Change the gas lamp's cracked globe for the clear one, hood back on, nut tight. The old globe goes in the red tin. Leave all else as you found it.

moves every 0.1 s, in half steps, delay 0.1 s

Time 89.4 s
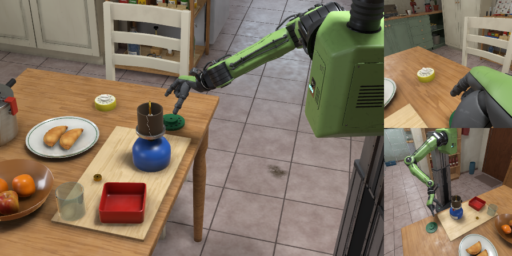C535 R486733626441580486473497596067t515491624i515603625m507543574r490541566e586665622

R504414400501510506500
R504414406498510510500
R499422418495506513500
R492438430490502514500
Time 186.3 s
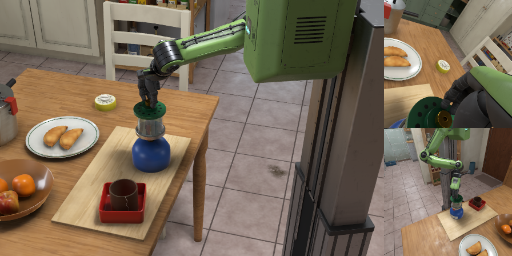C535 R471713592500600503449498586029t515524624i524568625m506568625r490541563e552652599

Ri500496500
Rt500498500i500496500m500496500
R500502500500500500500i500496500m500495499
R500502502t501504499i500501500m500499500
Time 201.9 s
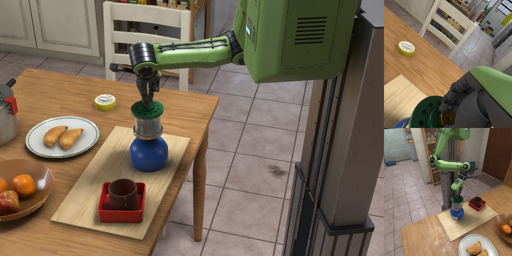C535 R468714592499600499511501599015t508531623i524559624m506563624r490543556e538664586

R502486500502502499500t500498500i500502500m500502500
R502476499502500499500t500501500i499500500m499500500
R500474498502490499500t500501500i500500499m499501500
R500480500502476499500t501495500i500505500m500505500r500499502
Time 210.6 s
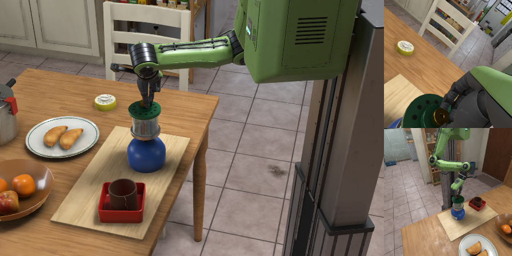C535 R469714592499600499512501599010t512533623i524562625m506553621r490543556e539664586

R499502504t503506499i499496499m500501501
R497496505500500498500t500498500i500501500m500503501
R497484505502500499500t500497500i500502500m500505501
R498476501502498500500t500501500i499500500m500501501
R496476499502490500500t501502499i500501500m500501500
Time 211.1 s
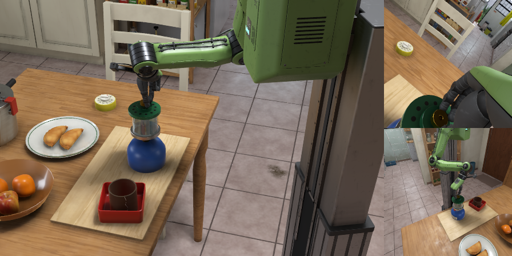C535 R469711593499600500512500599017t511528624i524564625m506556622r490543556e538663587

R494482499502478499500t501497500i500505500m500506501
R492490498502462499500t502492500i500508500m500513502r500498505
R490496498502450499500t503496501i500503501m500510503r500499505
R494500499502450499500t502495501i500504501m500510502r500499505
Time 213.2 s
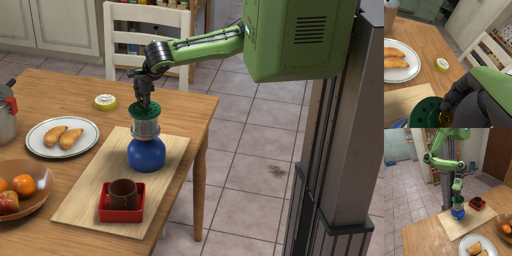C535 R467713592500600500461500592023t515525625i524563626m506564625r490541567e547658594

R500500498500500500500t504538485i497484494m499483492r500500497
Rt505541481i497482492m499481491
Rt504532487i498486495m500485493r500500497
R500502502500504500500t505535484i497483493m501483492r500500497
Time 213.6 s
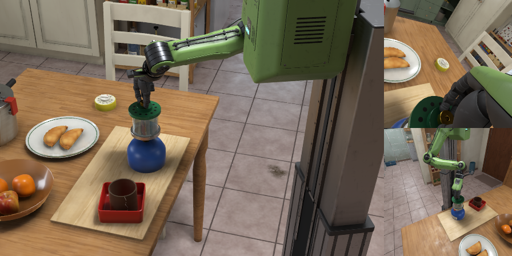C535 R467713591500600500461500592016t514530624i524561625m505562625r490541563e547658594

R500506502498510500500t506539480i497482492m500481490
R500506500496524501500t507543477i496480491m499479489r500500497
R500506502496538499500t507542478i497481492
R499506504496546499500i496479491m503481490r500501497
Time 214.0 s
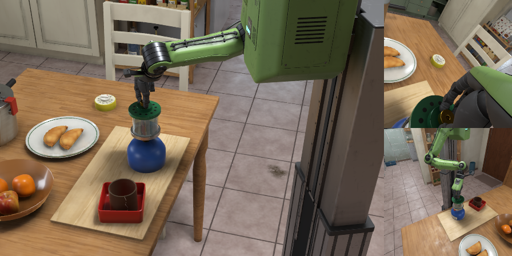C535 R467714591500600498476502597013t512532623i523562624m500559623r490541560e544661591

R501506504496548499500r500501497
R501506502498536500500t511538480i496480491m504482491
R498508500498520500500t512537482i498482493m497483492r500501498
R496506499499512498500t512535484i499483494m496485493
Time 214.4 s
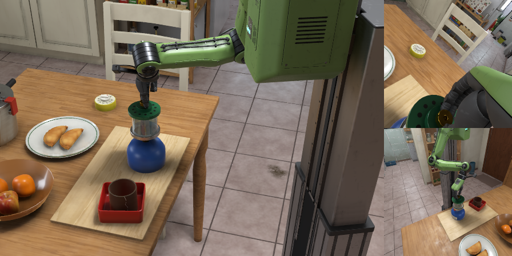C535 R467714592499600497501503600015t509531623i522562624m508560624r490542557e539664587

R496506499499510498500t513534485i499485495m497486494r500501499
R496508499498510500500t513532486m499488494
R496508501498510501500t513530487i497486495m500489495
R496508501498510500500t514529488i497487495m500490495
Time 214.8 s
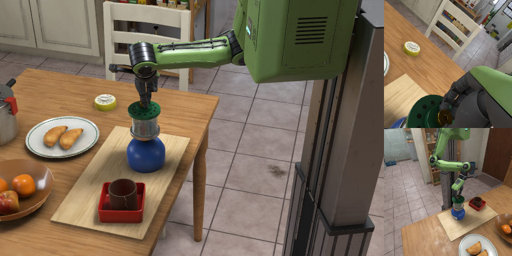C535 R467714591499600497508503600014t509531623i524562624m506559624r490543556e538664586

R496508501498510500500t514528489i497488496
hold
Rt515528489i497487496m499491496
hold
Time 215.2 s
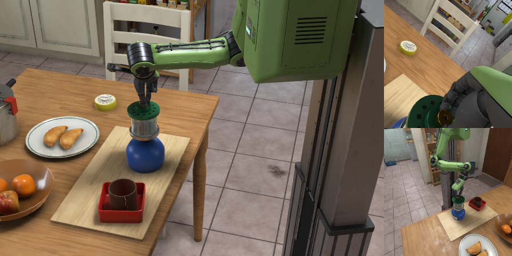C535 R467714591498600498512503599015t510530623i524562624m506559624r490543556e537665585

Rt515530487i497485495m500490496
R500508502t514531486
Rt511525491i498489496m500493497
R500502502500502500500t503509498i499496499m499498499
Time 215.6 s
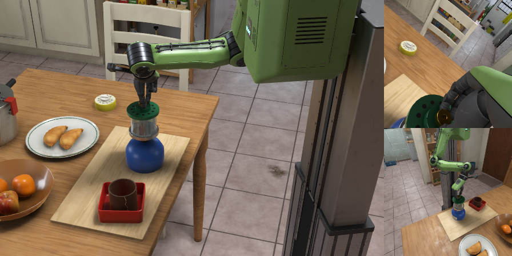C535 R467713591498600498512503599015t512530624i524562625m506558624r490543556e537665585

R500496502500502498500t499499500i500501500m499501500
R500486502t499498500i500501500m500503500
R498476500502498499500t500501499i500500499m500502500
R499474498502488500500t500500499i500501500m500502500
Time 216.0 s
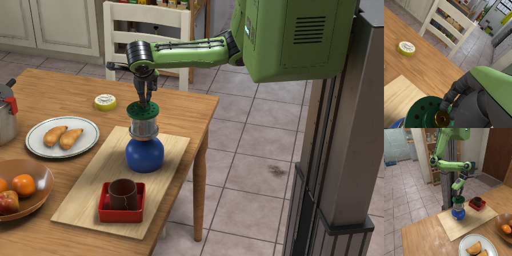C535 R467711592499600499512501599019t511528624i524564625m505560623r490543556e536664586

R496480499502476499500t501495500i500505501m500505501r500500501
R496490499502462499500t502492501i500508501m501510501r500499505
R496498499502452500500t503495501i500505500m501508501r501497506
R498502500502452500500t502496501i500504500m501507501r500497507
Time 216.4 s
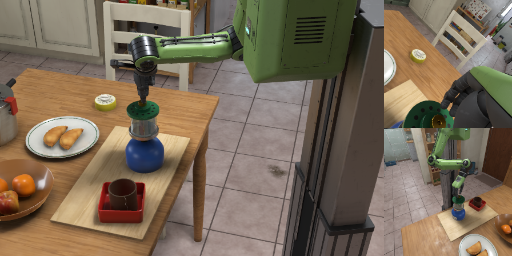C535 R466708592500600500486500599031t513523624i524570625m506568624r490541560e541661590

R499502498502456500500t502498500r500499505
R499502498502468500500t501499500r500500504
R499502498502482500500m500502500
R499502498500492500500m500501500
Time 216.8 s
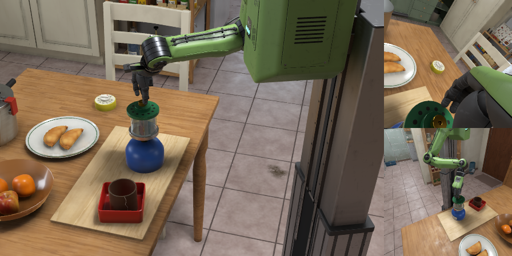C535 R466709592499600502462498593036t515521624i524572625m506572625r490540565e545657595

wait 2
R500500500500500500500
Rt500501500i499500500
R500508500498500500500
R498518500t500504500i500497500m500496500
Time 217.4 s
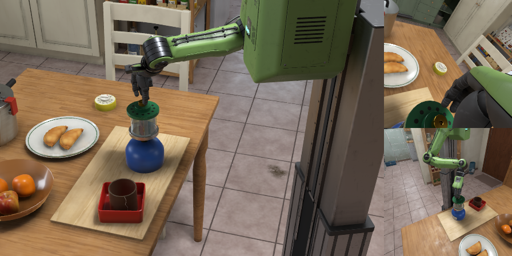C535 R466709591499600502461498592036t515521624i523572625m506572625r490540566e545657594

R498520500496500499500t501511498i500495499m500495499r500500499
R500516498t500503500i500497500m500498500r500500501
R500510498t500508500i500491500m500491500
Rt500506499i500497500m500497500r500501500
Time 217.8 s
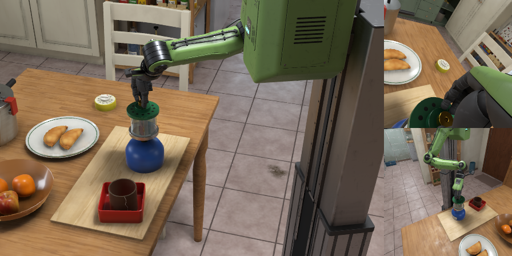C535 R466713591500600500461500592025t515527624i524567625m506568625r490540566e546658593

R500500500t502524492i499489497m500488496r500500497
Rt505538482i497484493m499484491
Rt506541478i497481492m499481490r500500497
R500500502500502500500t506541478i497479492m499479490r500500497
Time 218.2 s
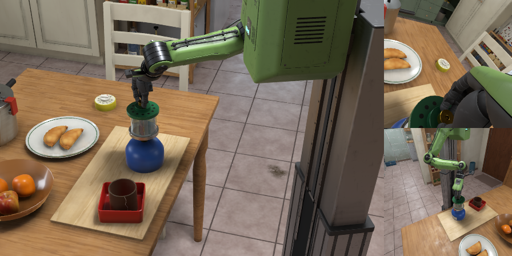C535 R466713591500600500461500592016t515532623i523563624m505564624r490540563e546658593

R500504502500504500500i497478491r500500497
R500506502498510500500r500500497
R500506502496524499500t505541477r500500497
R500508502496536499500
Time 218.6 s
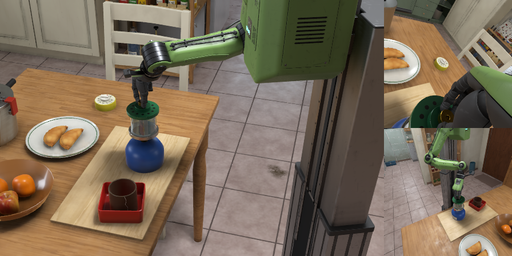C535 R465713591500600499469501595015t514532623i523562624m504563624r490540559e544660591

R501508504496546499500r500501497
R501508502496548499500
R503508503499536498500
R503508503499520498500t513540478i497482492m501478489r500501499
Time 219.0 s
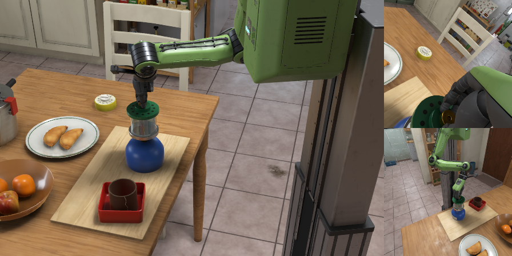C535 R465713591499600497498503600015t507533623i523560624m504565624r490541557e538664586

R505508503499514498500
R504508501498512500500t515539479i498483493m499478490r500502499
R502508500498510500500
R502508500498510500500t516539480i497485494
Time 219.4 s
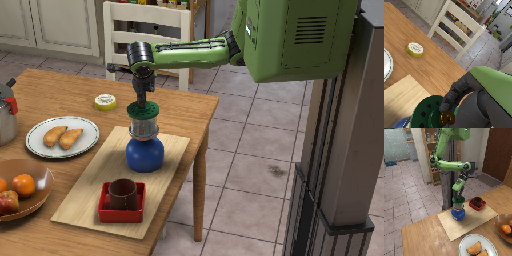C535 R465714591499600497506503600015t508532623i525559624m510565624r490543556e537664585

R502508500500510500500t516537481m495479490
R502508500500510500500t517536482i496487495m495481491
Rt517536483i497487495m495480491
Rt518536483
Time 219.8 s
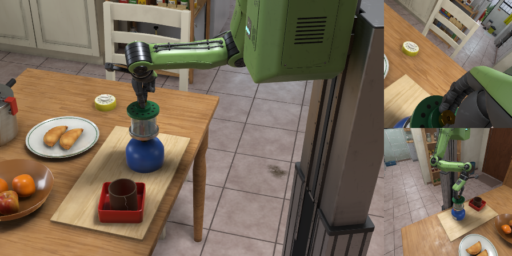C535 R465714591498600497511503599015t509532623i525560624m508565624r490544555e536665585

hold
Rt518536482
Rt514528489i497490496m498485494
Rt504510498i499496499m499495499
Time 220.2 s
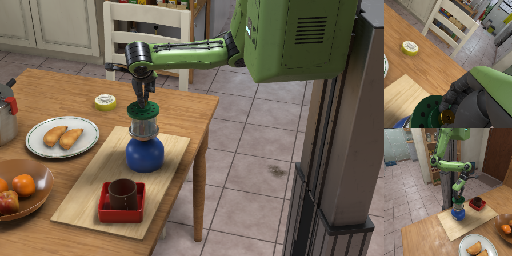C535 R465714591498600497511503599016t511532623i525560624m506565624r490544555e536665585

Rt499499500i500501500m501501500
Rt499498500i500502500m501502500
Rt500497499i500503500m501504500
Rt500497499i500505500m500505500
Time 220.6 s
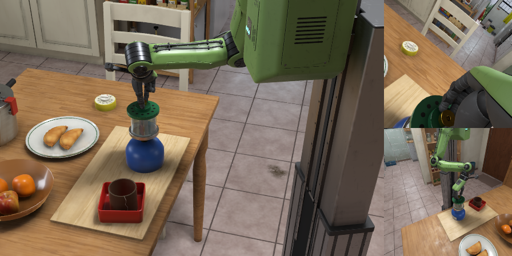C535 R465714591498600497512503599020t509528623i525561624m507566624r490544555e536665585

Rt503495500i500508501m500507501r500498504
Rt504496501i500510502m500507502r500497506
R502502500t504493501i500515502m500513502r500498507
R502488500t503487501i500525501m500523502r500499506
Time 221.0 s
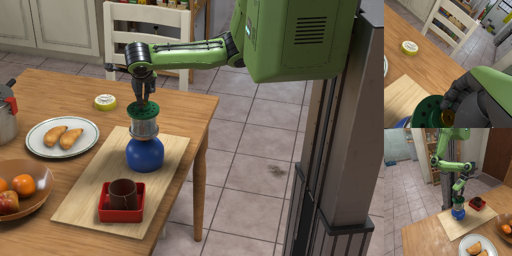C535 R465713591498600497512503599032t513523624i525568624m506572624r490541561e536665585

R502470500504502501500t502485500i499529499m499527500r500500504
R506444499507500512500t501489501i498513500m500512500r500500503
R515426497511498523500i499499500m500497500
R531418499514496528500t500498500i500493501m500491500
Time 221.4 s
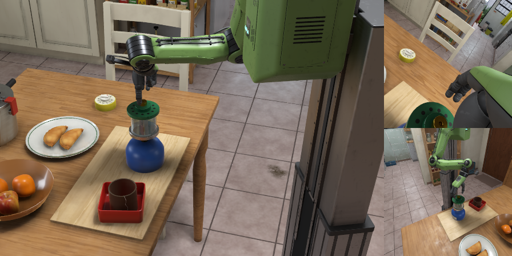C535 R466703591490599502512499599068t515509625i523591625m506593625r490541566e538661590

R538420503513496530500i500495501m500493500
R540426504513496530500i500498500
R536434505512496528500
R526450502508496518500
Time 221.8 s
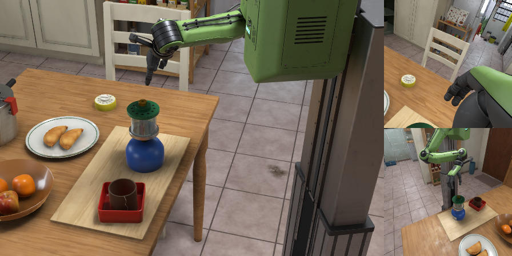C535 R474686593468594511510491599062t515508624i523586625m506586625r490541566e547646604

R516468500505498512500
R506486499
R502496500
R500500500
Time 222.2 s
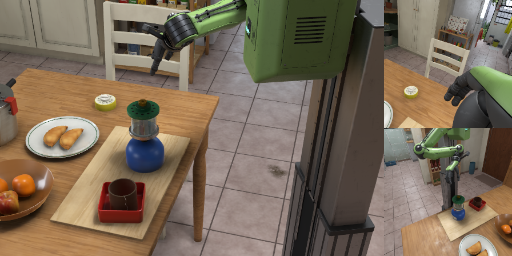C535 R476682593463592513509489599062t515508624i523586625m506586625r490541566e547640609

hold
hold
hold
hold
hold
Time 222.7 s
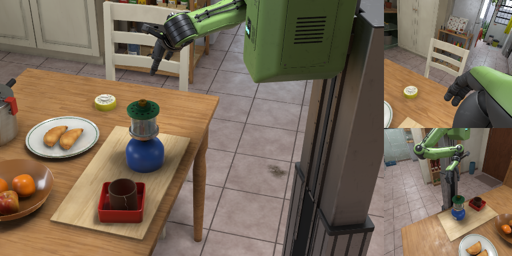C535 R476682593463592513509489599062t515508624i523586625m506586625r490541566e547640609

hold
hold
hold
hold
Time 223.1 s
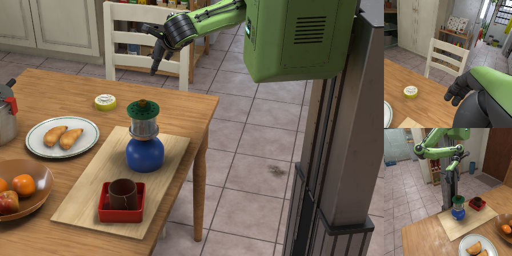C535 R476682593463592513509489599062t515508624i523586625m506586625r490541566e547640609

done
